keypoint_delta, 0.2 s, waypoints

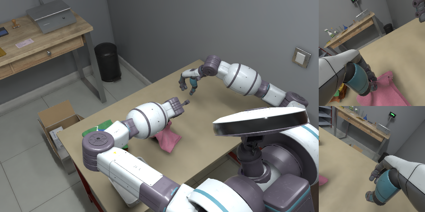R 103 1139 1276, -10 99 -4, -68 -4 73, 35, tips 22 30 153, 30 86 154, 6 86 155. L -53 1201 1081, 0 100 3, 71 2 -70, 1, tips 21 -39 154, 30 -59 153, 6 -60 155. Base. Camera 1307, -4 70 71, 100 5 0

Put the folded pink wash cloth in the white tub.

R500500499501500501501500501t500500500i500500500m500500500 L499470493496500501506500497t502480494i500508496m500505497 B500500500
